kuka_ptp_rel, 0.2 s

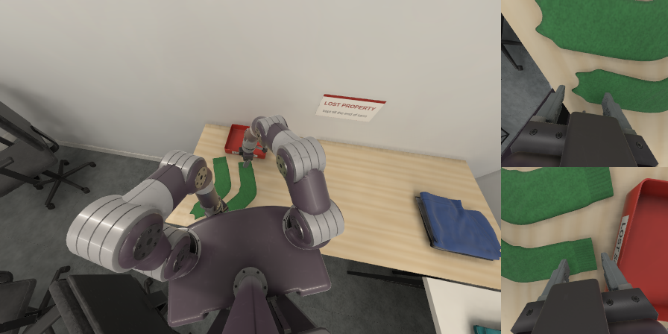R joints -10 55 46 49 20 30 -95, 507 -71 820, 2 18 -98, 100 -5 1, 62. L joints -29 8 96 81 -1 -5 64, 218 103 816, 0 0 -100, 57 -82 0, 72. Torso joints 802. Base. Camera 6 -12 1660, 47 -9 -88, -18 -98 0

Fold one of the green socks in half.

R: PTP_REL {A1 0.18, A2 0.45, A3 0.06, A4 -0.25, A5 0.15, A6 -0.20, A7 -0.34}
L: PTP_REL {A1 -0.29, A2 3.56, A3 -3.13, A4 0.97, A5 0.22, A6 -1.40, A7 0.07}
SET_torso({t1 -3.2})
